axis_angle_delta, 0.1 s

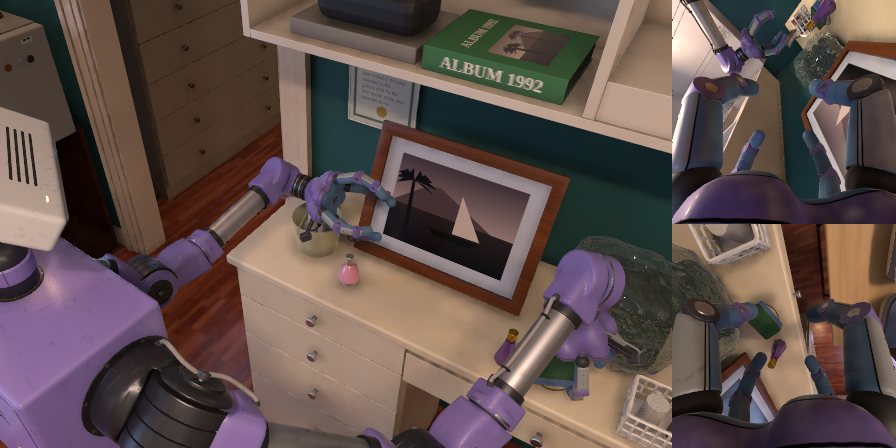R 663 -588 1026, 20 -6 -98, -54 83 -16, 107, tips 0 -62 179, 55 0 179, 0 65 179, -55 0 179. L 727 -106 1116, 12 -99 -3, -2 3 -100, 100, tips 0 60 179, 59 0 179, 0 -60 179, -60 0 179. Camera -156 -621 1937, 63 45 -64, 59 -81 1

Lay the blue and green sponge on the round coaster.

right position: -1.0 0.0 0.2; rotation: 0.70 0.72 0.00 0.9; gripper: 10.7; thumb: 0.0 -0.1 0.0; index: 0.0 0.0 0.0; middle: 0.0 0.0 0.0; ring: 0.0 0.0 0.0
left position: 0.0 0.0 0.0; gripper: 10.0; thumb: 0.0 0.0 0.0; index: 0.0 0.0 0.0; middle: 0.0 0.0 0.1; ring: 0.0 0.0 0.1
